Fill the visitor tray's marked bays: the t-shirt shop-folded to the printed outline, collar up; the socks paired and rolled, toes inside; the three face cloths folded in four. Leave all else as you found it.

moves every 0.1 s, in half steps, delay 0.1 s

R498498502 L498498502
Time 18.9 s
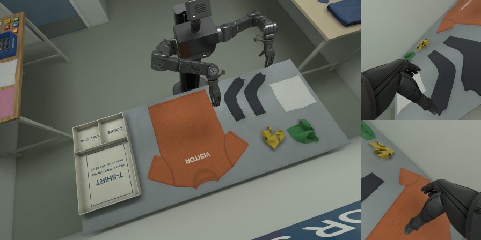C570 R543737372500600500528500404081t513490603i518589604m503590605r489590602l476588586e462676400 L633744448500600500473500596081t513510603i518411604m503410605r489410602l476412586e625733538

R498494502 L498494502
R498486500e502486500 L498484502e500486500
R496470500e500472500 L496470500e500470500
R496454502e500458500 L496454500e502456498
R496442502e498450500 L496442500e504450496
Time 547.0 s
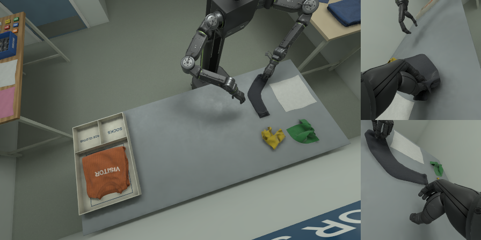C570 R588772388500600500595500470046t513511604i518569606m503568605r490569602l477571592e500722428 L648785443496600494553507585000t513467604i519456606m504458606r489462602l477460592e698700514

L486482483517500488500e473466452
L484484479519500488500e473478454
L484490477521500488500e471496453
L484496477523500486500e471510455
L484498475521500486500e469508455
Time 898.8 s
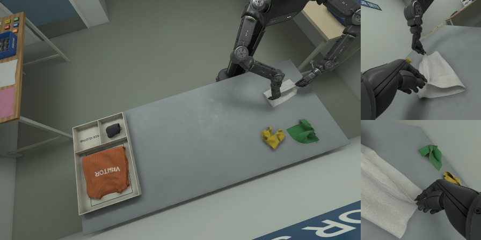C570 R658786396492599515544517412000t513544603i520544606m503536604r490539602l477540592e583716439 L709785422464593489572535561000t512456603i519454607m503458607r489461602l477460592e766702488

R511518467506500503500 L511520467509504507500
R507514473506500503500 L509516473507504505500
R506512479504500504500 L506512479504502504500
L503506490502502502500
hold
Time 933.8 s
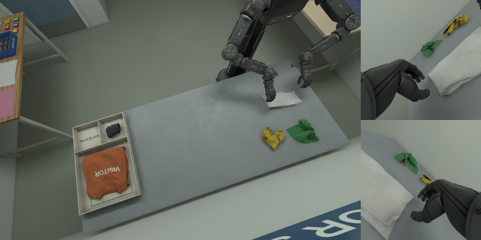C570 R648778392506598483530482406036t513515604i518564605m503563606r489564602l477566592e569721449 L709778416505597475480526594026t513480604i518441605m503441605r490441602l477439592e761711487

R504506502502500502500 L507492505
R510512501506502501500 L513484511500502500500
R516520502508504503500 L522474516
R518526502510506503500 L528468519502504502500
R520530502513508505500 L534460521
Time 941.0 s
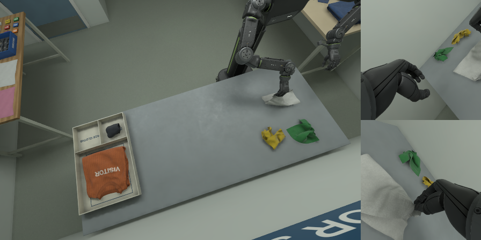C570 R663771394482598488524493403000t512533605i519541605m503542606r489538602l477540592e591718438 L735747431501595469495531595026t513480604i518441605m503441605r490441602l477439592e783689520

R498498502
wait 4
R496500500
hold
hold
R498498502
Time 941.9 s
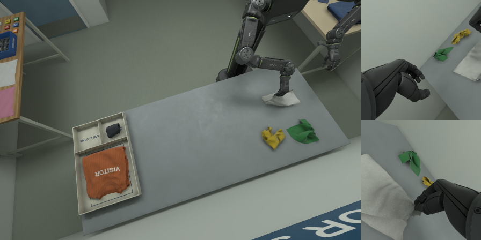C570 R663771394481598488524493403000t512533605i519541605m503542606r489538602l477540592e591718438 L735747431501595469495531595026t513480604i518441605m503441605r490441602l477439592e783689520

hold
R498498502
R496502500500500498500
R490508501502500496500
R484514500503500494500
R478522498503500492500
R476528496505500489500
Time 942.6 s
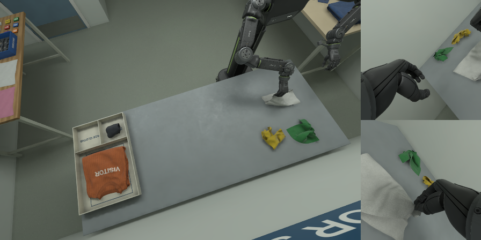C570 R662772394483598489524493403000t512533605i519541605m503542606r489538602l477540592e589718439 L735747431501595469495531595026t513480604i518441605m503441605r490441602l477439592e783690520

R474536497505500489500
R472538497507498487500
R474540499507498487500
R476540498507500487500
R480542498505500489500
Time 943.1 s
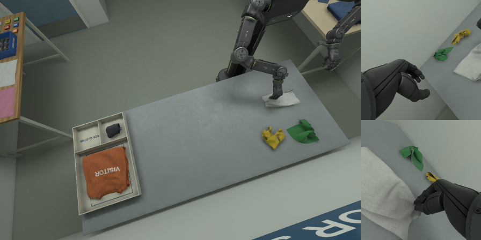C570 R657779393490599493524495403000t512533605i519541605m503542606r489538602l477540592e583720442 L735747431501595469495531595026t513480604i518441605m503441605r490441602l477439592e783689520

R482542498505500489500
R484540500503500492500e491506509
R488534501503500492500
R490528501
R494518503502500496500
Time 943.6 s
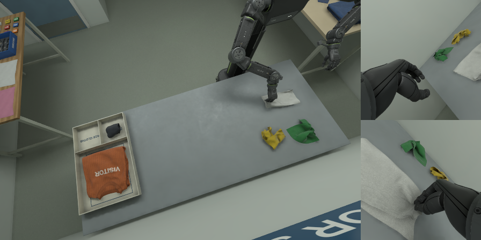C570 R653788393498600497524497403000t512533605i519541605m503542606r489538602l477540592e581723444 L735747431501595469495531595026t513480604i518441605m503441605r490441602l477439592e783689520

R496510502
hold
hold
R498498502
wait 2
R498500504
R497500508
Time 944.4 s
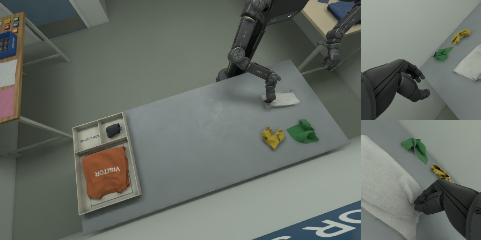C570 R653792393500600498524498403000t512533605i519541605m503542606r489538602l477540592e580723445 L735747431501595469495531595026t513480604i518441605m503441605r490441602l477439592e783689520

R495500511
R495500513
R495500513
R495500513
R495500511
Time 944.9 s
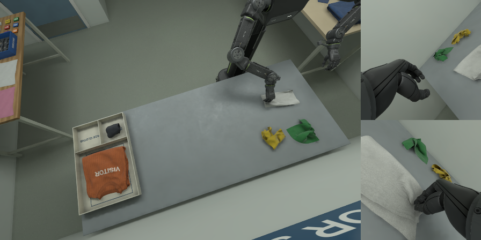C570 R652792395500600498524498403000t512533605i519541605m503542606r489538602l477540592e579724446 L735747431501595469495531595026t513480604i518441605m503441605r490441602l477439592e783689520

R497500508
hold
hold
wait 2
Rt502515494i498496498m500500499r499507502l499505501
Rt501496499i499512501m500513500r499516502l497517501
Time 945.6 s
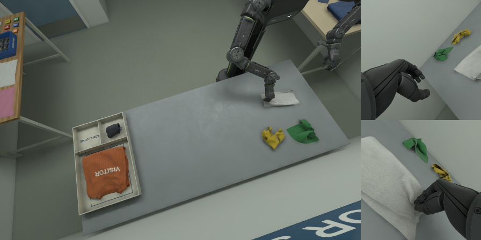C570 R652792396500600498524498403000t512533605i519541605m503542606r489538602l477540592e578724446 L735747431501595469495531595026t513480604i518441605m503441605r490441602l477439592e783689520

Rt501482500i500521501m500524501r500524501l499523500
Rt502478500i499522500m501521500r501522500l501522499
Ri499517499r501512499
Rt500492500i499508499r501506499
hold
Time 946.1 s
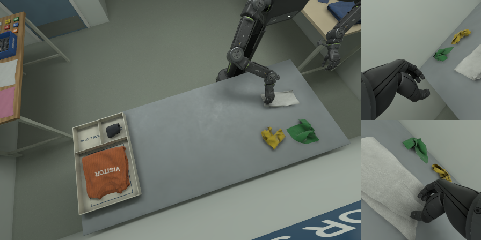C570 R652792396500600498524498403039t513514605i518565605m504566606r489564603l476566592e578724446 L735747431501595469495531595026t513480604i518441605m503441605r490441602l477439592e783689520

hold
hold
Ri500499500
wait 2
R498490502
R498482502
R498474502
R498474502
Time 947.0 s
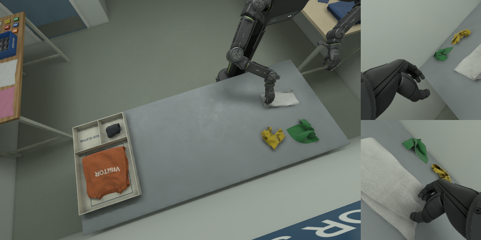C570 R652791396500600498524498403041t513512605i518565605m504566606r490566602l476567592e578723446 L735747431501595469495531595026t513480604i518441605m503441605r490441602l477439592e783689520

hold
hold
hold
hold
R498494500500498500500 L491506495502506500500i500501500m500501501r500503500l500503500
R496490500498496500500 L485516487502512498500t500495499i500503499m500501500
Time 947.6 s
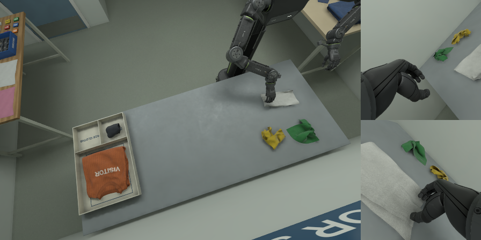C570 R651788396500600498524498403041t513512605i518565605m504566606r490566602l476567592e577722446 L735747431501595469495531595026t513480604i518441605m503441605r490441602l477439592e783689520

R494484501498494498500 L476528476504522498500t500498500i500503500r500501500l500502500
R494480503496494498500 L469536469506528497500t500499500i500501500r500501500l500501500e487502451
R492476503496492498500 L462544466508534497500t500496500i500502500m500502500e482498439
R490472501496492498500 L460546462510536497500t500501500i500501500m500499500
R490470501496492498500 L460548462510538497500t500497499i500503499m500501500
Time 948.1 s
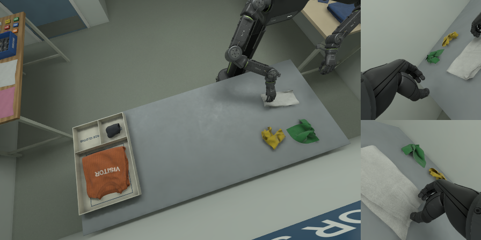C570 R651784396501600496528496404041t513512605i518565605m504566606r490566602l476567592e575721446 L730754426498596473511527596022t513477604i518444605m503442605r490443602l477442592e781690512

R488470501496492498500 L460548460510540497500t500501500i500500501m500502500
R488468501496490498500 L458548462508540497500t500498500i500501500m500501500
R486466501496490498500 L460546464508540497500t500494499i500503499m500501499
R486464501496490498500 L460544466510540497500t500501501i500499500m500501501
R486464501496492498500 L462542466510540497500
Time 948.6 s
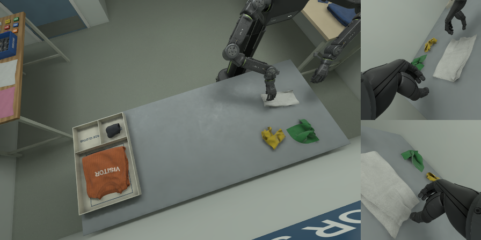C570 R648778396502600493534492406041t513512605i518565605m504566606r490566602l476567592e570717446 L721765417493598482540520590017t513475604i518446605m503444605r490444602l477442592e774688496

R486464501494492499500e478476500 L462538466508540495500m500500501
R486464501494490497500 L465536467508538495500i500499500
R484464502494488497500 L463532467505538493500
R482464502494488497500 L463530467505540491500e413498430
R482462502494488497500 L461528468505540491500e422520443
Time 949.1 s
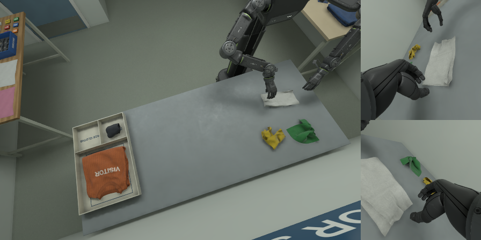C570 R645770395505599489541488410041t513512605i518565605m504566606r490566602l476567592e564712447 L713774409491599491565513575020t513477605i518444605m503444606r490444602l477442592e757680475

R482460504494488497500 L463532471505540491500e427536455
R480458504494488497500 L465532473505540491500e430546461
R480456504494488497500 L467532475505540491500e433554468
R478452504494488497500 L470534481505540491500e435562476
R478450504494488497500 L477538486505538491500e440574484
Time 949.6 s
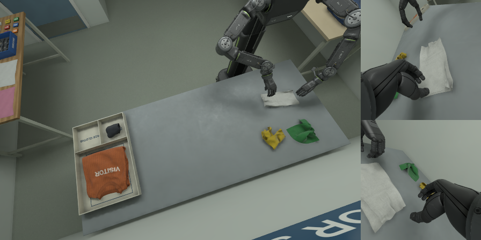C570 R641761395509598484549482414041t513512605i518565605m504566606r490566602l476567592e557706450 L705781402495600497586506551020t513477605i518444605m503444606r490444602l477442592e741687465

R478448506493486495500 L483544494503530494500e449578493
R478446506491484495500 L490548499502520496500e458578500
R482450506493484495500 L494544501500512498500e467570507
R484456506494486497500 L496538502e473562509
R492472505 L498524502
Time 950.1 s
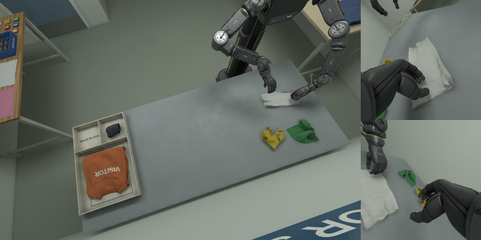C570 R636750396514597480557476421041t513512605i518565605m504566606r490566602l476567592e550699455 L701791400499600500595500532020t513477605i518444605m503444606r490444602l477442592e730702463

R496486502498496498500
L502502502498500500500
hold
hold
hold
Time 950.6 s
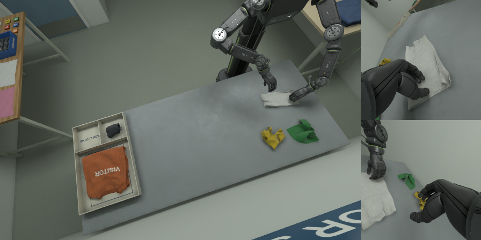C570 R635747396516596479559474424041t513512605i518565605m504566606r490566602l476567592e548697456 L700794400500600500595500531020t513477605i518444605m503444606r490444602l477442592e728707464

hold
R502498504 L503498506
R504498504 Lt499500500
L503496506
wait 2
L502498504
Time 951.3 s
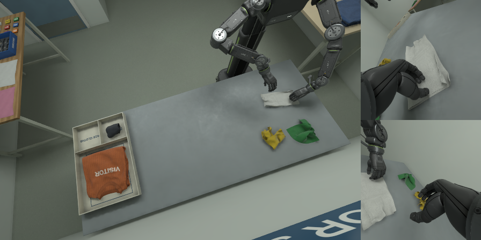C570 R635747396516597479559474424041t513512605i518565605m504566606r490566602l476567592e548697456 L701794400500600500595500531020t512477605i518444605m503444606r490444602l477442592e729706464

hold
L505498506
L507498507
L513498513500498500500
L518498516500496500500
L524498520t501500500e535496511
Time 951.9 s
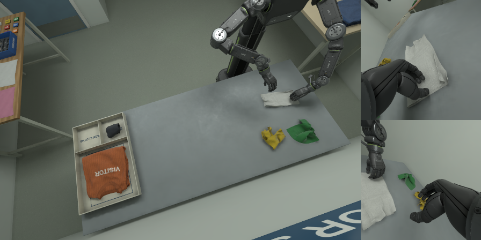C570 R635747396516596479559474424041t513512605i518565605m504566606r490566602l476567592e548697456 L702794401500600500595500531020t512477605i518444605m503444606r490444602l477442592e731706464

L528498521500496500500e540498514
L528498523500494500500e544502518
L530498523500494500500e540500518
L530498523500494500500e538502520
L530498523e536504521
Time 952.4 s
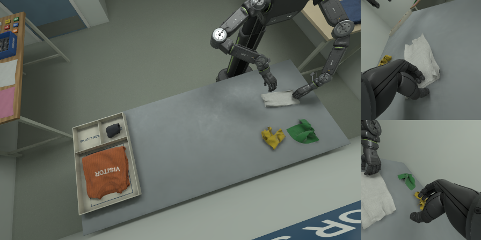C570 R636747396516596479559474424041t513512605i518565605m504566606r490566602l476567592e548697456 L708794405500600500594500535020t513477605i518444605m503444606r490444602l477442592e740704468

L528498521500496500500
L526498520500496500500
L524498518500496500500
L520498516500496502500
L513498511
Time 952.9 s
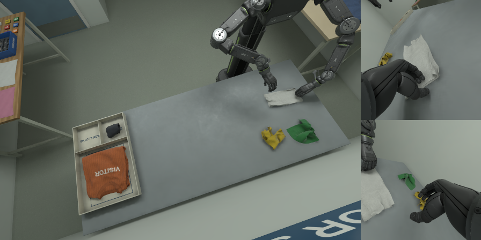C570 R636747396516597479559474424041t513512605i518565605m504566606r490566602l476567592e548697456 L714794409500600500593500538020t513477605i518444605m503444606r490444602l477442592e747703472

hold
hold
hold
L498494502
L496490500500502500500
L492486497
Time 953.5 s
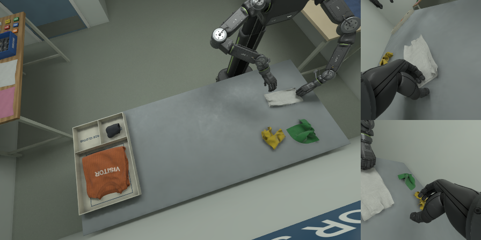C570 R636747396516597479559474424041t513512605i518565605m504566606r490566602l476567592e548697456 L715794410499600500592501539020t513477605i518444605m503444606r490444602l477442592e749703473

L489484495500504500500
L485486491500506500500
L483492490500506500500
L479498486500506500500
L479504486500506500500
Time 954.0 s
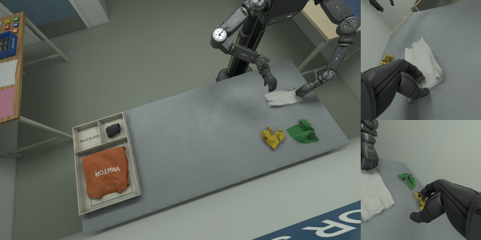C570 R636747396516597479559474424041t513512605i518565605m504566606r490566602l476567592e548697456 L712791408499600500594501535020t513477605i518444605m503444606r490444602l477442592e747702471

L483508490500506500500
L487512495
L492512501
L496512502
hold
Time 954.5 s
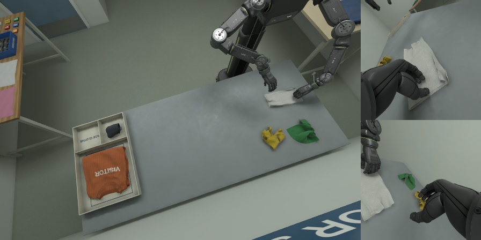C570 R636747396516597479559474424041t513512605i518565605m504566606r490566602l476567592e548697456 L709794406499600501595501532020t513477605i518444605m503444606r490444602l477442592e742705469

hold
hold
L505500506t499500500
L511500511498498500500
L518500516498496500500
L524500520500494500500t500501500
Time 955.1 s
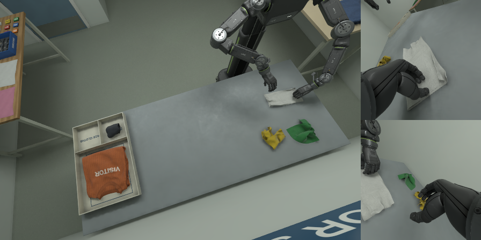C570 R635747396516596479559474424041t513512605i518565605m504566606r490566602l476567592e548697456 L709794406499600500594501533019t512476604i518444605m503444606r490444602l477442592e742706469

L526500524500494500500t500502500
L531500525500494500500
L531500525500494500500
L531500525500492500500t501502500
L531500527500492500500m500501499
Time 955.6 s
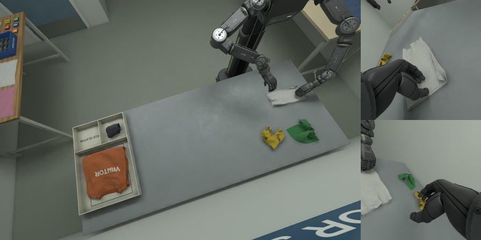C570 R635747396516596479559474424041t513512605i518565605m504566606r490566602l476567592e548697456 L715794410500600500593500537020t512476604i518444605m503444606r490444602l477442592e749703473

L531500527500492500500
L531500525500494500500t501502501
L528500523500494500500
L522500520t500499500i500502500r500504500l500504500
L515500515500496500500t500493498i500504499m500501500r500506500l500506500
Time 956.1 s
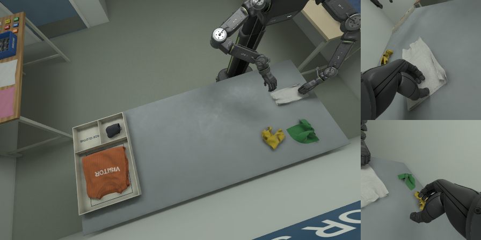C570 R636747396516596479559474424041t513512605i518565605m504566606r490566602l476567592e548697456 L721794415500600500591500542019t513477604i518444605m503445605r490444602l477442592e755701477

L511500509t500491498i500505499m500502500
Lt500495499
Lt500499500i500501500r500502500l500502500
Lt500502501r500502500
Lt500503501l500502500
Lr500502500
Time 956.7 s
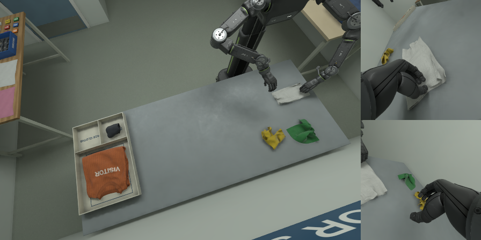C570 R636747396516597479559474424041t513512605i518565605m504566606r490566602l476567592e548697456 L723795417500600500590500544010t513470603i518449605m503447605r490451602l476449592e757701478

Lt500503501
L500500502
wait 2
L505500506
L511500509
L519500514i500499501
L526500520
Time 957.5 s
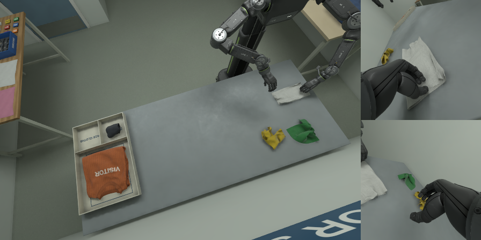C570 R636747396516596479559474424041t513512605i518565605m504566606r490566602l476567592e548697456 L724794418500600500590500544012t513472604i518448605m503447605r490452602l476450592e758701479

L530500523l500501500
L535500525500502502500r500501500
L537502527i500501500m500501501
L537502527
L535502527
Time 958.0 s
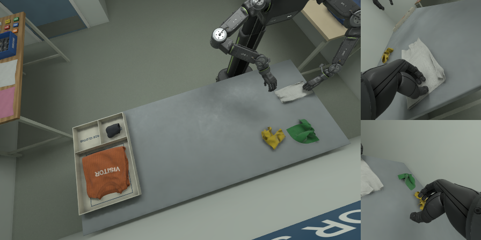C570 R636747396516596479559474424041t513512605i518565605m504566606r490566602l476567592e548697456 L731794422499600500590501543012t513472604i518448606m503447605r490453602l476451592e762700483

L535502527m500501500l500501500
L535502525500502500500r500501500
L532502523
L526502520
L520502516i500501500
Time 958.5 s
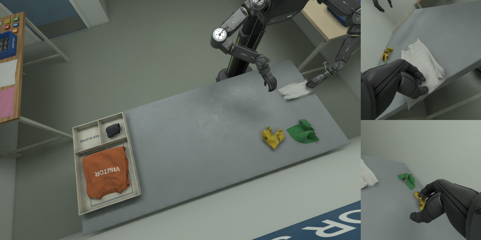C570 R636747396516596479559474424041t513512605i518565605m504566606r490566602l476567592e548697456 L738794427499600500591501542012t513473604i518448605m503448605r490454602l476452592e766700488

hold
L507500505t500499500
hold
hold
Lm500501500l500501500
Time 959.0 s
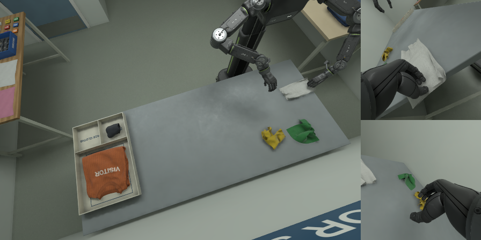C570 R636747396516597479559474424041t513512605i518565605m504566606r490566602l476567592e548697456 L740794429499600500591501542012t513473604i518449606m503448605r490454602l476452592e767700489

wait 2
L500494502498500502500i500501500r500501500
L500486504498498504500
L502478504497498506500
L502476504497496506500t500505500i500495500m500495500r500489500l500492500
hold
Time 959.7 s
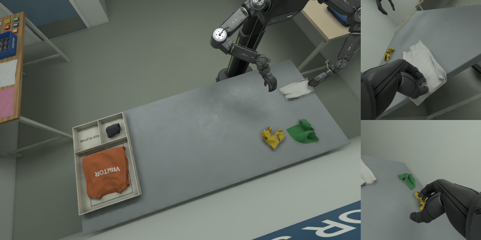C570 R636747396516597479559474424041t513512605i518565605m504566606r490566602l476567592e548697456 L740792429497600498590504543010t513473604i518450606m503449605r490455602l476453592e769699491

L500492502t500504500l500493500
Ll501495500
hold
hold
L505496506497500506500t500502500i500497500m500498500r500498500l500496500
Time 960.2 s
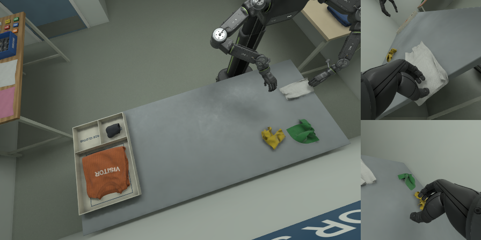C570 R636747396516597479559474424041t513512605i518565605m504566606r490566602l476567592e548697456 L741791429495600498590505544020t513477604i518445606m503444605r490444602l477443592e770698492

L511494507493498511500t500508500i500492500m500492500r500492500l500491500
L519494512490496517500t500510500i500490500m500490500r500490500l500490500
L525496514488492523500
L528496515487492527500
L530496515485490530500m500499500r500499500
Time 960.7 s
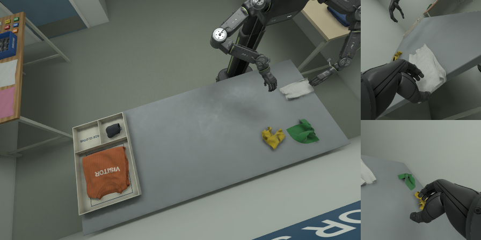C570 R636747396516597479559474424041t513512605i518565605m504566606r490566602l476567592e548697456 L743790430484598492587518546039t513486604i518435606m503435605r490434602l477433592e772702497

L526498516483492532500
L524500516481492532500
L521504514481492532500
L519508512481494532500
L515512513481494532500
